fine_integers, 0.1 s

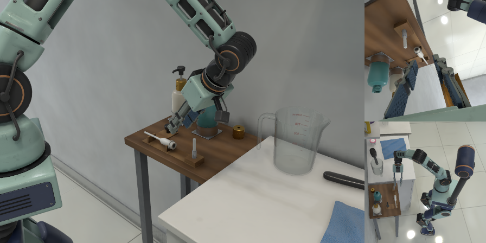R 432 49 135, -15 59 -79, -97 -23 2, 38. Camera 74 -689 558, 39 80 -45, 90 -45 -2
43164,4856,13469,-20817,16511,7193,3834

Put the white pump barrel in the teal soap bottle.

44936,7817,10969,-21484,15358,7720,3891
